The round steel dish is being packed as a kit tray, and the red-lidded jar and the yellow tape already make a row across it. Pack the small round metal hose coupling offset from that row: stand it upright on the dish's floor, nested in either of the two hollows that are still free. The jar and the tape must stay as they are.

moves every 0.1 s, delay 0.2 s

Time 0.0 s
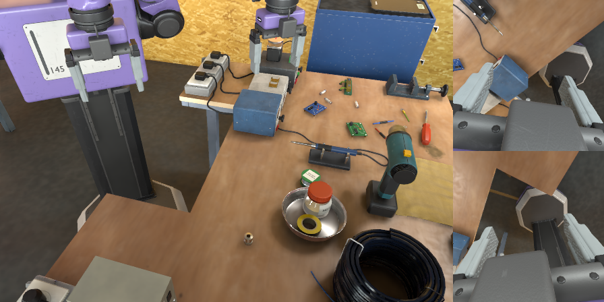C542 R442585388500600500406500465094e358527398 L526592427500600500406500465094e448516453

hold
L498502496500499500500
L494507489499497499495
L488515476498493498500
L482524464497488497486e493504493
L478533454496484497500e497502496
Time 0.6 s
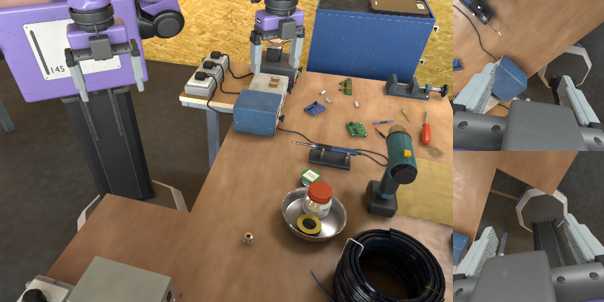C542 R442585388500600500406500465094e358527398 L524594425501600499407500463089e448517452

L476540450495480496485e502500499
L476545448494478495500e506501497
L477547448494477495486e509504493
L478549448494476494500e512507488
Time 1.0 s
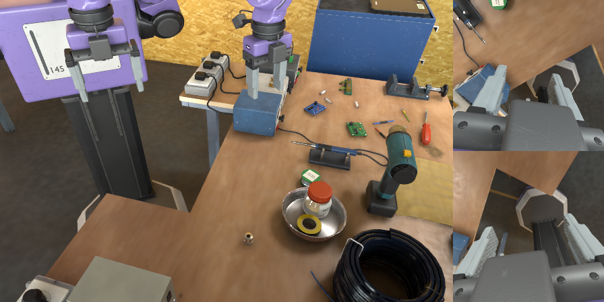C542 R442585388500600500406500465094e358527398 L518604411505600496416502446060e447518450

L479550448493476495497e513510482
L481551448493476494500e514514477
L482553449493476495500e514519472
L484553452493478495500e515523469
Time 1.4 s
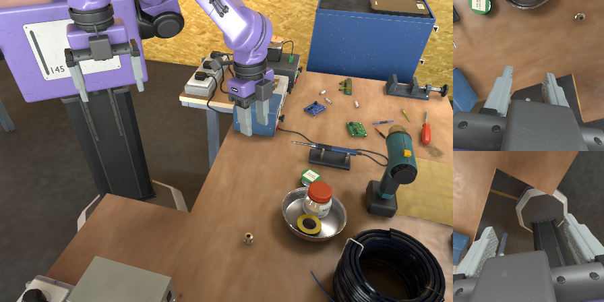C542 R442585388500600500406500465094e358527398 L512619395512599492432503427043e451520445

L486552454494480495500e515527468
L490545461495484496500e512526471
L493536469496488497500e509523477
L496524480
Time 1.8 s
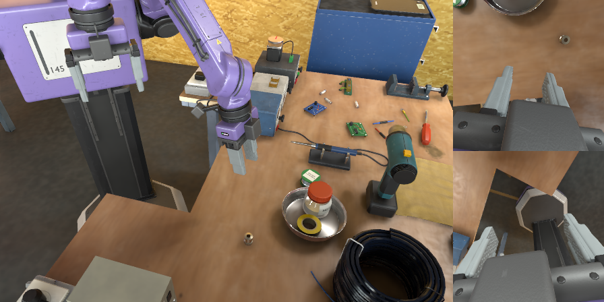C542 R442585388500600500406500465094e358527398 L507635381520598491450502414043e455528436

L498513489498496499500
hold
hold
hold
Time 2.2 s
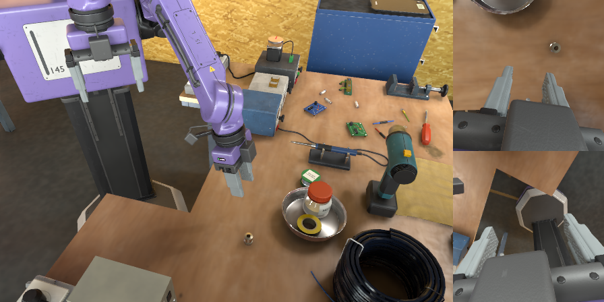C542 R442585388500600500406500465094e358527398 L506641376522597490455500410043e456532432

L500501499
L499504493
L498510485e507511491
L497522473e512522483
L498534464e514534476
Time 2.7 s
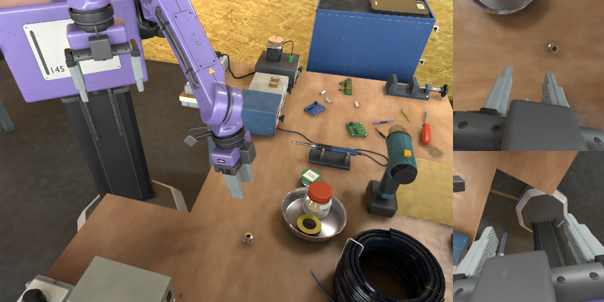C542 R442585388500600500406500465094e358527398 L506642374522597489456500410043e456533431

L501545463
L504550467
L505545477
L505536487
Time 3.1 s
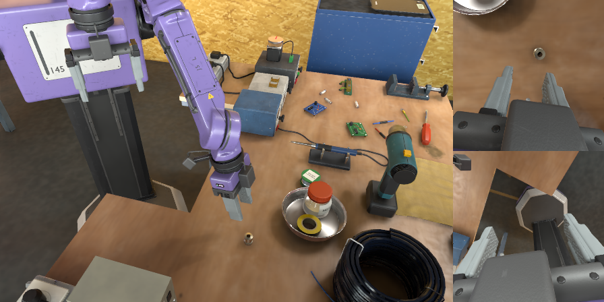C542 R442585388500600500406500465094e358527398 L506653364521597490456501410043e460544423

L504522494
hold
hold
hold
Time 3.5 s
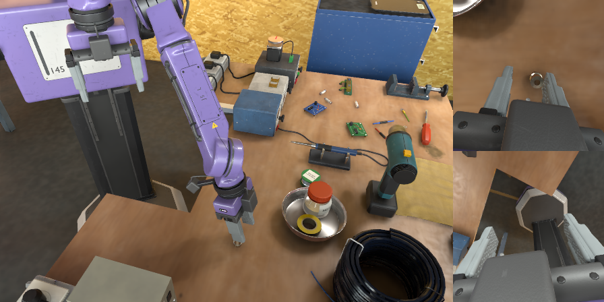C542 R442585388500600500406500465094e358527398 L507662361522597490456500410043e463552419

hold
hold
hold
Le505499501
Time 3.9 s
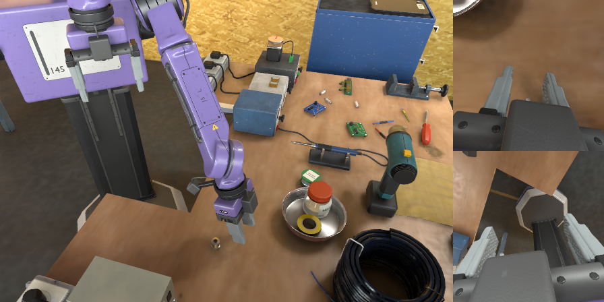C542 R442585388500600500406500465094e358527398 L507663361522597489456500410043e463553419

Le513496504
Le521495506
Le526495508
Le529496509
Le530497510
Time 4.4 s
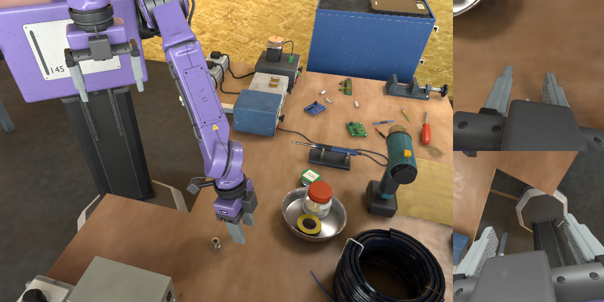C542 R442585388500600500406500465094e358527398 L507663361522597490456500410043e468551421

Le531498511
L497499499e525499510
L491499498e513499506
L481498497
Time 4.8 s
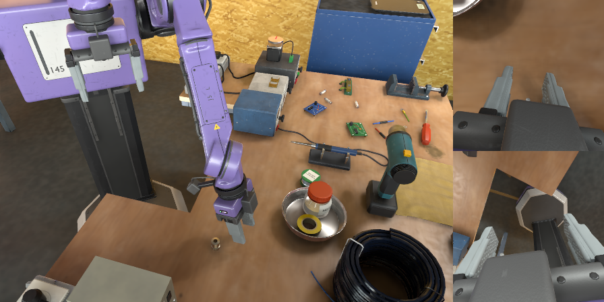C542 R442585388500600500406500465094e358527398 L507662361522597489456500410043e476551424

L469496495
L460496494
L456497493
L459500494
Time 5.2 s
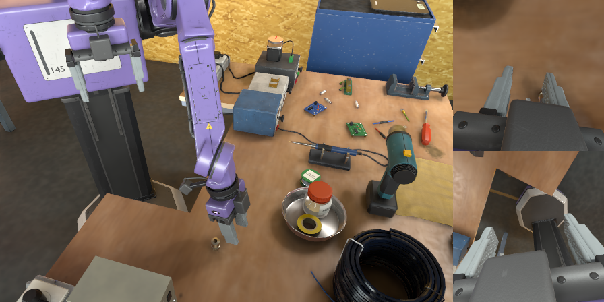C542 R442585388500600500406500465094e358527398 L500662359522597489456500410043e474549424

L468503494
L478504496
hold
hold
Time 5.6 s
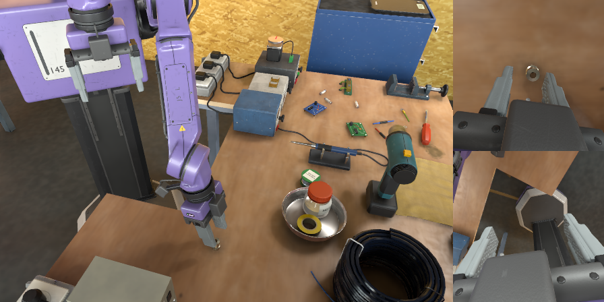C542 R442585388500600500406500465094e358527398 L489662358522597489456500410043e467549422

hold
hold
L501506499
L502511499
L503514498
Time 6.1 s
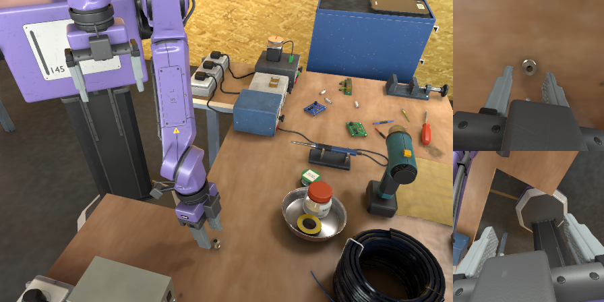C542 R442585388500600500406500465094e358527398 L488663357522597489456500410043e466549421

L503513499
hold
hold
hold
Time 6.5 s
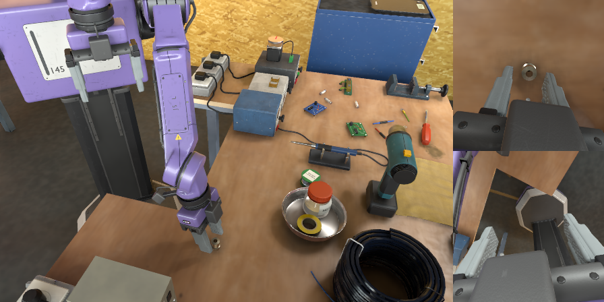C542 R442585388500600500406500465094e358527398 L489666357522597489456500410043e467553420

L500501500500500500460
L500500500500500500460
L500500500500500500460
L500500500500500500481
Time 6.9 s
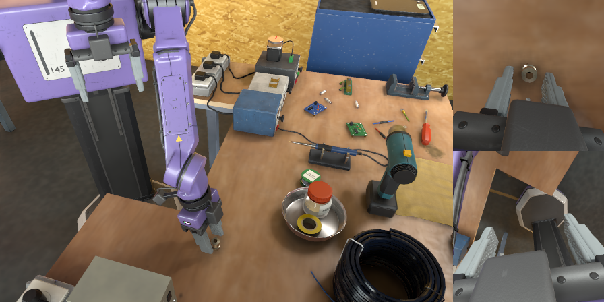C542 R442585388500600500406500465094e358527398 L489667357522597489456500410018e467553420

L500499500
L500494500
L503487502
L510476505
L521467510500499500500
L536463517
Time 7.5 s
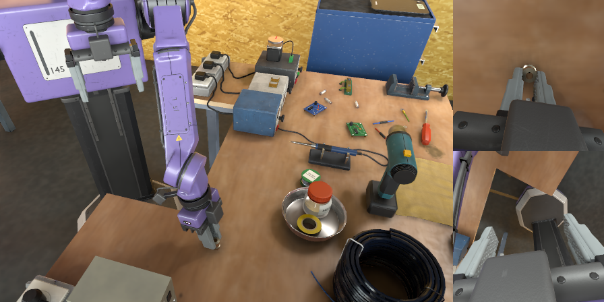C542 R442585388500600500406500465094e358527398 L489665357522597489456500410018e467551421

L549464524500498500500e531472527
L559470529500498500500
L564477532500497500500
L567484533500497500500
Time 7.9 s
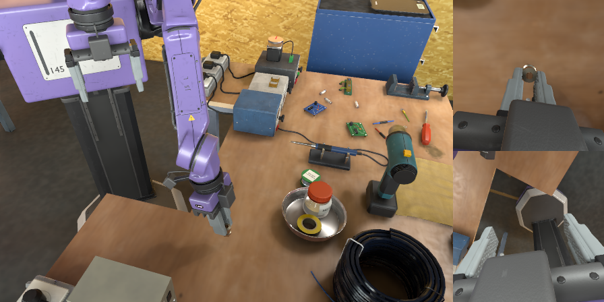C542 R442585388500600500406500465094e358527398 L500654362522597489457500410018e475542428

L568490533500497500500
L566495533
L563498531500498500500
L552501525
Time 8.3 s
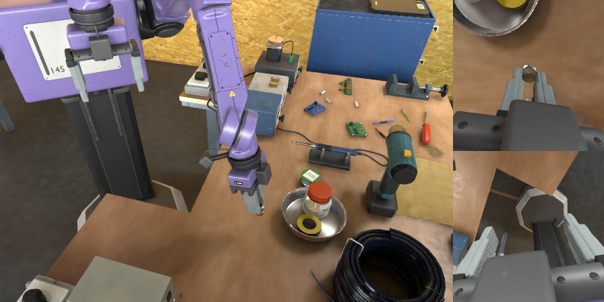C542 R442585388500600500406500465094e358527398 L520649372522597490459500409018e486540436

L539503519
L523503511
hold
hold
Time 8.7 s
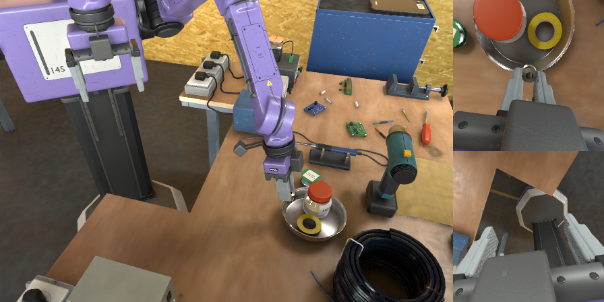C542 R442585388500600500406500465094e358527398 L535650379522597490460499408018e494541441

hold
hold
L501504500e504504500
L502510499
L504517499500499500500
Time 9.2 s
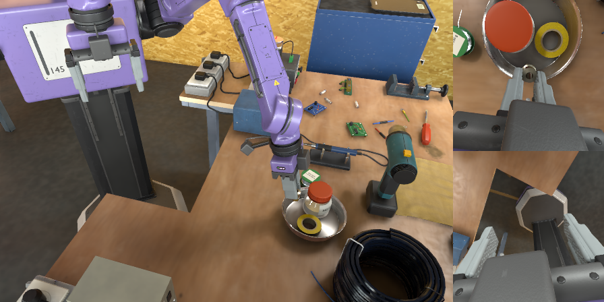C542 R442585388500600500406500465094e358527398 L537650380522597490460500408018e495542441

L505521498
L505524498
L505524497
L504521498
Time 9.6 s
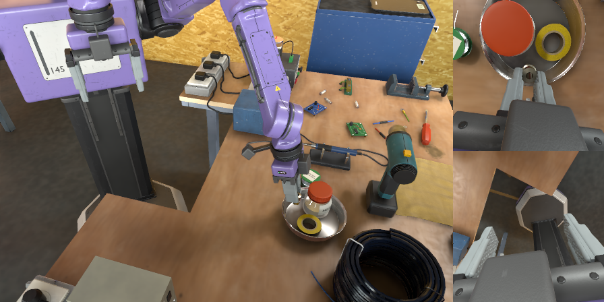C542 R442585388500600500406500465094e358527398 L538655379522597490461500408018e496546439

L504517498
L503513499
L502510499
hold
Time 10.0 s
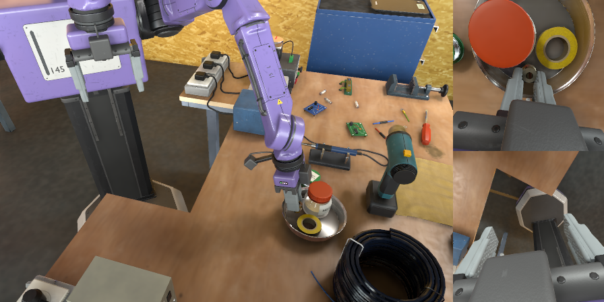C542 R442585388500600500406500465094e358527398 L540661379522597490461500408018e497550437

hold
L500501500
hold
hold
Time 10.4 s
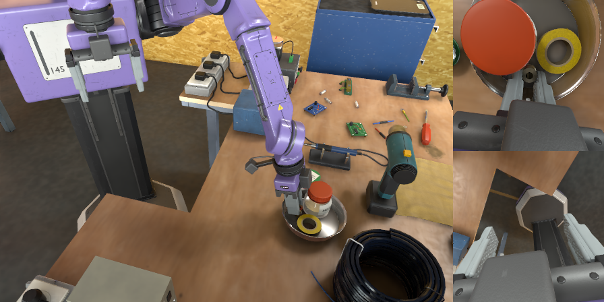C542 R442585388500600500406500465094e358527398 L540663379522597490461500408018e497552436

L500501500500500500510
L500501500500500500506
hold
hold
L499496500
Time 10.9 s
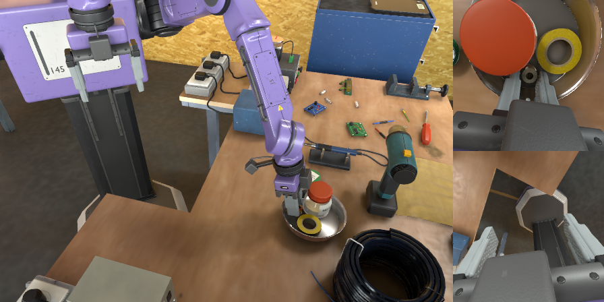C542 R442585388500600500406500465094e358527398 L540664379522597490461500408024e497552436

L498491501
L497485502
L495479502
L492470504
L487460506
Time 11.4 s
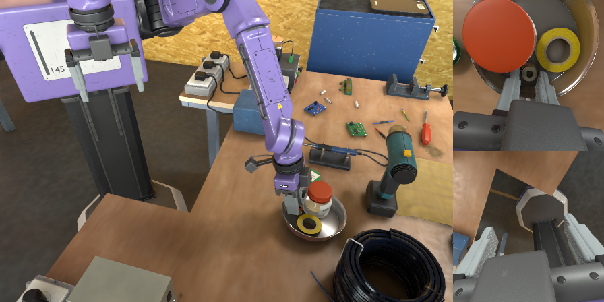C542 R442585388500600500406500465094e358527398 L539661379522597490461499408024e497549437

L481453510501500500540e487462520
L476450512501500500540
L475456513501500500540
L479466511500500500531
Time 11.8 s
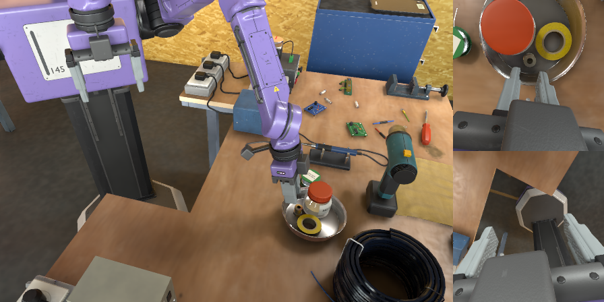C542 R442585388500600500406500465094e358527398 L536650381522597490461499408047e493539442

L485478508
hold
L496495502
hold
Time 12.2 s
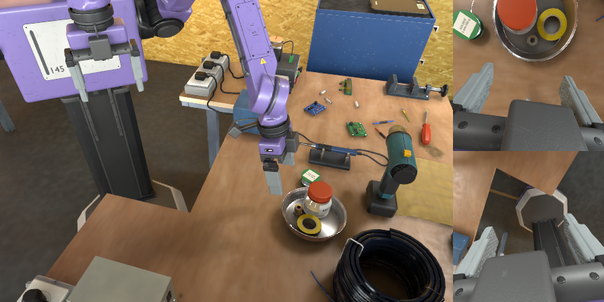C542 R442585388500600500406500465094e358527398 L529639384523597490461499408093e489531447

hold
hold
hold
hold
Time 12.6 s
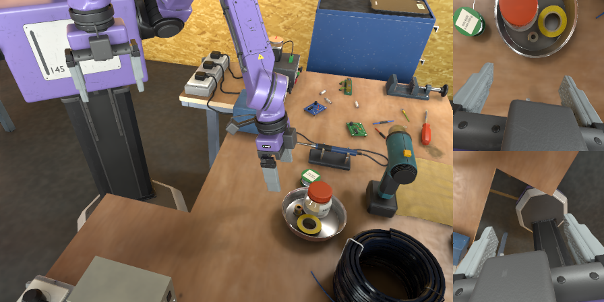C542 R442585388500600500406500465094e358527398 L529639384522597490461500408093e489531447

hold
hold
hold
hold
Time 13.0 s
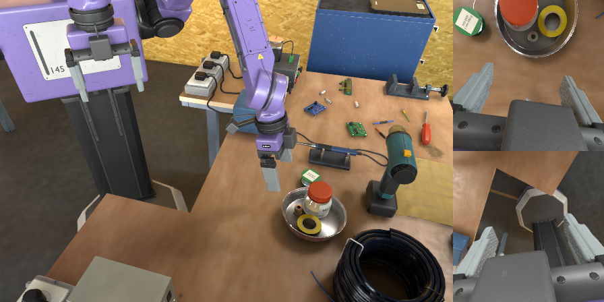C542 R442585388500600500406500465094e358527398 L529639384522597490461500408093e489531447

hold
hold
hold
hold
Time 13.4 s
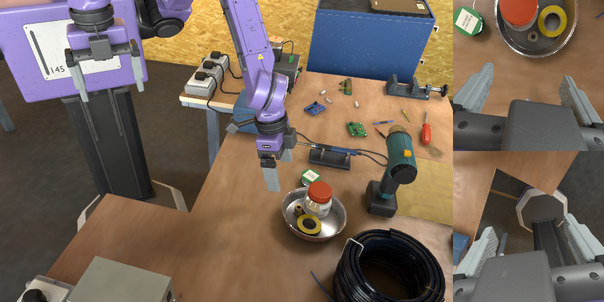C542 R442585388500600500406500465094e358527398 L529639384522597490461500408093e489531447

done
